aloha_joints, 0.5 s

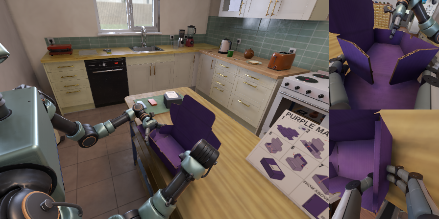R joints 27 -1 103 29 -114 103, 550 -123 895, 19 46 -87, 11 -89 -45, 5, tips 0 -10 143, 12 12 145, -12 12 146. L joints 25 11 78 85 -91 16, 564 91 898, 7 -96 -26, -99 -9 6, 126, tips 0 88 138, 12 -86 139, -12 -86 139. Torso joints 644. Base. Camera 193 -442 1473, 50 69 -52, 82 -58 3
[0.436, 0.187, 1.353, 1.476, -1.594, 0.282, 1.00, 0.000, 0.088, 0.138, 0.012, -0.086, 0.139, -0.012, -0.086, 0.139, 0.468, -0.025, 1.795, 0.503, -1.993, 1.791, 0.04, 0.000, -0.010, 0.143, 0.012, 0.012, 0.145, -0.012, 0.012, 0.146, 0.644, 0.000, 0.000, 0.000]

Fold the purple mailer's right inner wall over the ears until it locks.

[0.490, 0.180, 1.261, 1.466, -1.598, 0.244, 1.00, 0.000, 0.087, 0.138, 0.012, -0.086, 0.139, -0.012, -0.086, 0.139, 0.520, -0.043, 1.714, 0.464, -1.985, 1.771, 0.00, 0.000, 0.010, 0.133, 0.012, -0.007, 0.136, -0.012, -0.011, 0.135, 0.644, 0.000, 0.000, 0.000]
